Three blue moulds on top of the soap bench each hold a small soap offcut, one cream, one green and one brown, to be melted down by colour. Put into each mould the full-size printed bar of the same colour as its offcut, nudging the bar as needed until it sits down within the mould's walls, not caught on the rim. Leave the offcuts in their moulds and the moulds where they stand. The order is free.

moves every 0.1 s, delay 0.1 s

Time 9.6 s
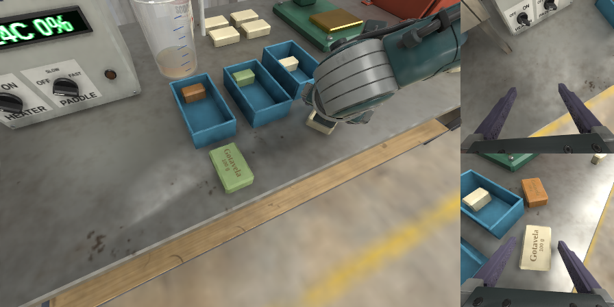C559 R554573321540573555581500441078e573494282 L402541258500591541600501497080e411488179

R500500500500500500460
R500500500500500500460
R500500500500500500490
R500500500500500500490
R500500500500500500490
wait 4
R500486500
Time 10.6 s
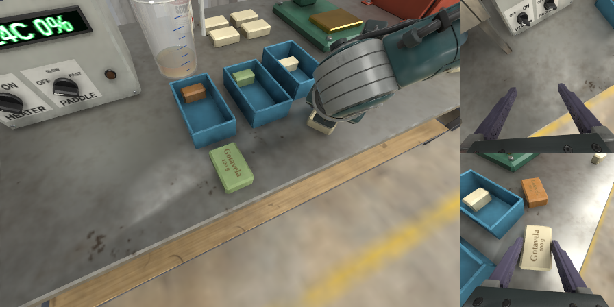C559 R554573321540573555581500441054e573494282 L402541258500591541600501497080e411488179

R500472501
R498462505497498503500
R496462510493495505500
R493469520490491506500
R491478528489488506500
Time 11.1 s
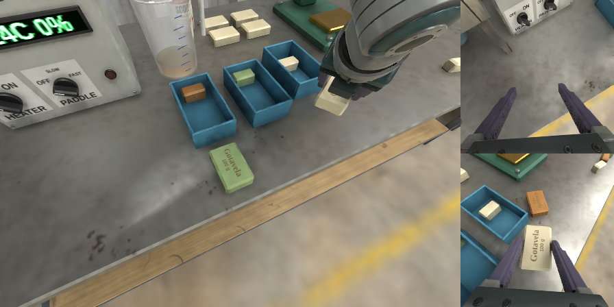C559 R553558323534578552584500445054e579486283 L402541258501591541600501497080e411488179

R490486533489485506500
R490491532490484505500
R490495530492482504500
R490497527493482503500
R492499524494481502500
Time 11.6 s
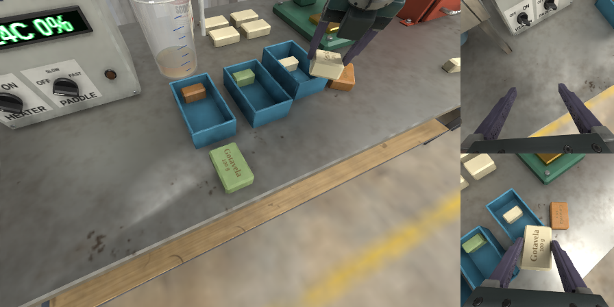C559 R548553338514589543595500469054e583477285 L402541258500591541600501497080e411488179

R493500521495481501500
R494501517496481500500
R494501515497481500500
R495502512497480500500
R496503510498480500500
